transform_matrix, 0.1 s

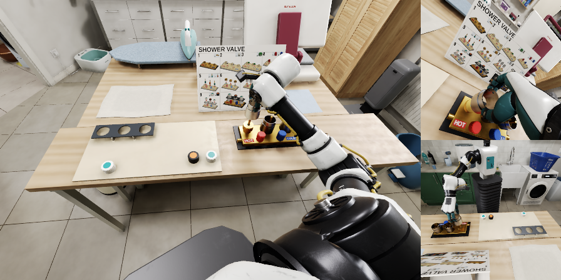R 471 -462 182, 0 0 -100, 88 -48 0, 45, tips 15 17 124, 24 77 125, 7 78 125, -10 43 55, -22 42 51. Base. Camera 81 -43 630, 54 -32 -78, -48 -88 2
matrix: 0.484 0.875 0.002 0.471 0.875 -0.484 0.000 -0.462 0.001 0.001 -1.000 0.182; gripper: 0.045; thumb: 0.015 0.017 0.124; index: 0.024 0.077 0.125; middle: 0.007 0.078 0.125; ring: -0.010 0.043 0.055; little: -0.022 0.042 0.051
base: 0.000 0.000 0.000

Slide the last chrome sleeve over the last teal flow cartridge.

matrix: 0.482 0.876 0.002 0.471 0.876 -0.482 0.000 -0.461 0.000 0.002 -1.000 0.179; gripper: 0.030; thumb: 0.016 0.043 0.118; index: 0.022 0.064 0.123; middle: 0.006 0.064 0.121; ring: -0.010 0.043 0.056; little: -0.021 0.042 0.051
